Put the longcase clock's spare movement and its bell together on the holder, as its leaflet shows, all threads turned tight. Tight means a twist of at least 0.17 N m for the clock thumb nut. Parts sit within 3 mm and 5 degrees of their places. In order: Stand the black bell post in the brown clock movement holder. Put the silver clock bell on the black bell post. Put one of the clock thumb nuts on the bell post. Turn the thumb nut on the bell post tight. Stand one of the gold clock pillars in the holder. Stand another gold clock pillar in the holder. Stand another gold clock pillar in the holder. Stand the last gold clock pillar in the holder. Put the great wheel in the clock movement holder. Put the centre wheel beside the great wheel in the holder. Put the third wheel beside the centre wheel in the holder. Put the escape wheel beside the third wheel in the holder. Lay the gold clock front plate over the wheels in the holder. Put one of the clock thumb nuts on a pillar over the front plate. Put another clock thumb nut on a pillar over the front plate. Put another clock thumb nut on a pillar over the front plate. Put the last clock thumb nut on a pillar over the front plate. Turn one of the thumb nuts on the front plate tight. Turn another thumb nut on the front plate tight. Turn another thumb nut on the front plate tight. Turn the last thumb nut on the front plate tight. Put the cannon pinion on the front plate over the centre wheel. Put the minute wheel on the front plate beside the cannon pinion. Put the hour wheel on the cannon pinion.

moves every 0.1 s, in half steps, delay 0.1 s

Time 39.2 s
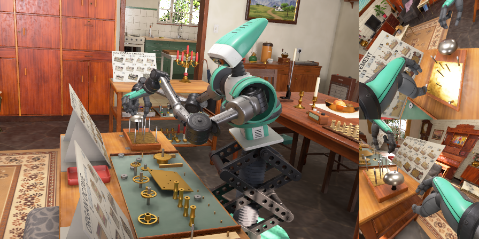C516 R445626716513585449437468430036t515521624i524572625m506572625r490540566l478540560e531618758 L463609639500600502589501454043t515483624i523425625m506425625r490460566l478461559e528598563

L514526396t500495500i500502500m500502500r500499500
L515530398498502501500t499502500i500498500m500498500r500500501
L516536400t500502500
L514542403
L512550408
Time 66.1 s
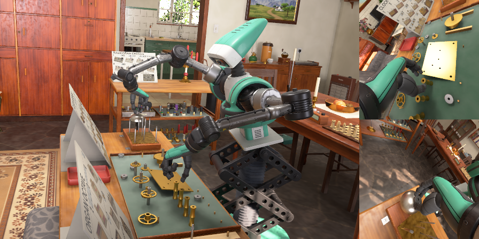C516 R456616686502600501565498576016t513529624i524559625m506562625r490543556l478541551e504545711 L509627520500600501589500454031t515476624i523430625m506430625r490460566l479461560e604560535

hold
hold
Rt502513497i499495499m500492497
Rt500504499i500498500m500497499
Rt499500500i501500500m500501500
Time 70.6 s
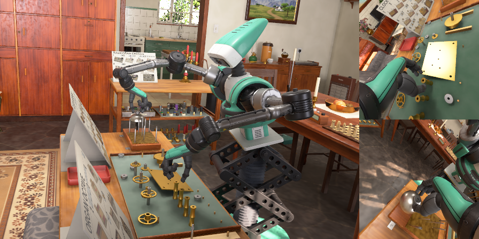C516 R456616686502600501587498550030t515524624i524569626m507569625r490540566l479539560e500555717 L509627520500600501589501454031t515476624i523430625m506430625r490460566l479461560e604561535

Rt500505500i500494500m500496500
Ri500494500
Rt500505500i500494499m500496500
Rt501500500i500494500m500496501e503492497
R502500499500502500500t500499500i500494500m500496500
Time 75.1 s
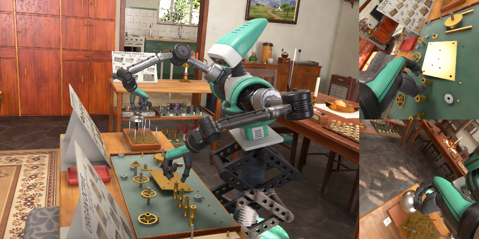C516 R456617686501600501570499572017t514530624i524560625m507563625r490543556l478542551e505543709 L509627520500600501589501454031t515476624i523430625m506430625r490460566l479461560e604560535

Rt501507498i499497499m500497499
R502498499499498498500t500499500i500501500m501500500
R502498499499494498500i500501500m500501500
R503498501500476500500t500499500i500502500m500502500e501498515
R503498501500452500500t500498500i500502500m500502500e499498530
R501498502500426500500t500497500i500504500m500504500e499498542
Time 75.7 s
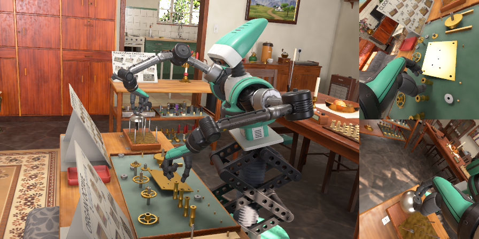C516 R456617686502600501556498583022t514527624i524562625m507566625r490543556l478542551e504543712 L509627520500600501589501454031t515476624i523430625m506430625r490460566l479461560e605561535

R498496501500406500500t499497500i500503500m500503500
R500500500500396500500t500498500i500504500r500499502l500499502
R500498500500392500500i500504500r500497503l500499504
R503500501500394500500t501500500r500498506l500499503e523480570
R503500501499394498500r500499504l501499505e517506589
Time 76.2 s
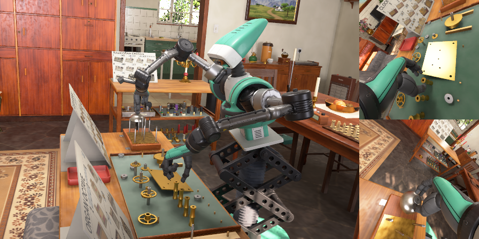C516 R456617686501600501478499597029t514524624i524568625m507569625r490540559l478540554e508538722 L509627520500600501589501454031t515476624i523430625m506430625r490460566l479461560e605561535

R500500500499394498500
R498500501500394500500r500500502l501499504e524532606
R500500500498394501500r500500502l500500502
R501502502498394501500r500500502
R501500502498394501500r500500502l500500501
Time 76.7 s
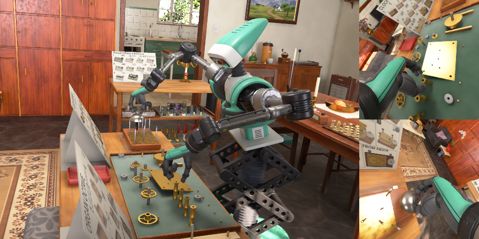C516 R456617685502600501407501538029t515524624i524569625m507569625r490540564l478539559e513543747 L509627520500600501589501454031t515476624i523430625m506430625r490460566l479461560e604561535

R501500502499396498500r500500502
R501502502499398498500
R499502503497402499500
R499502503496406499500
R497500503496410499500
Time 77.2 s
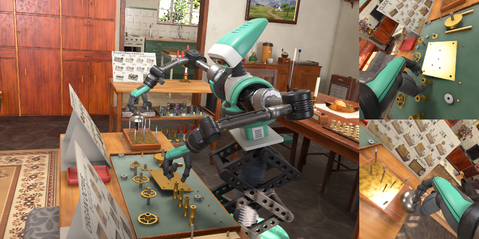C516 R457617685501600502414502449029t515524624i524569625m507569625r490540566l478539560e523553766 L509627520500600501589501454031t515476624i523430625m506430625r490460566l479461560e605560535

R498500501497410499500e490552508 Le500500500
R498500501499408498500e475568495
R499504503499404496500
R501502502497398497500
R501498497497394497500
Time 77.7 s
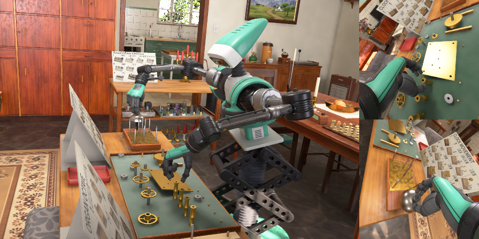C516 R456617686500600502490502401029t515524624i524569625m507569625r490540566l478539560e518568764 L509627520500600501589501454031t515476624i523430625m506430625r490460566l479461560e605561535

R501500497499394496500e441512429
R499500498499394496500
R499500498499392498500
R501500497501392497500e447492397
R501500497502392499500
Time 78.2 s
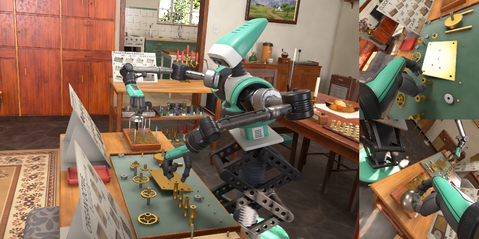C516 R456617686500600500569500428029t515524624i524569625m507569625r490540566l478539560e506571748 L509627520500600501589501454031t515476624i523430625m506430625r490460566l479461560e605560535

R502496499502396499500e466484404
R504500499504402499500e478472413
R501498497504410499500e490442417
R500496500504422499500e501436432
R499494503502434499500e504448448
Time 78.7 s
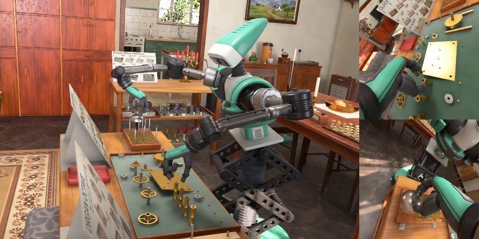C516 R456617685501600500599499513029t515524624i524569625m507569625r490540566l478539560e499560722 L509627520500600501589501454031t515476624i523430625m506430625r490460566l479461560e604561535

R499496503502456499500
R501498502502480499500
hold
hold
Rm500499500
Rt500504500i500496500m500495500
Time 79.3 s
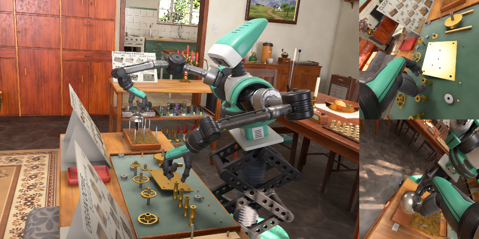C516 R456616686502600501595498532029t515524624i524569625m507569625r490540566l478539560e500557719 L509627520500600501589501454031t515476624i523430625m506430625r490460566l479461560e604561535

hold
R500500500500502500500t500504500i500496500m500495500
Rt500504500i500496500m500495500
R500500500500506500500t500499500i500496500m499500500
R500500500501522502500i500496500
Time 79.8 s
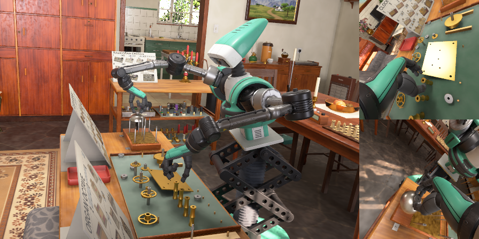C516 R456616686502600501595498531020t515528624i524563625m507564626r490540566l478539560e499557719 L509627520500600501589501454031t515476624i523430625m506430625r490460566l479461560e605561535

R500502500501546502500i499496500e502502518
R500502500498574501500t500503500i499500500m500497500
R500500500498594501500t501510498i499497499m500495498r500500499l501500498
R500500500498604501500t502515496i499494498m500492497r500500497l501500497
R498500501500608500500t502516495i499492497m500491496e525508595
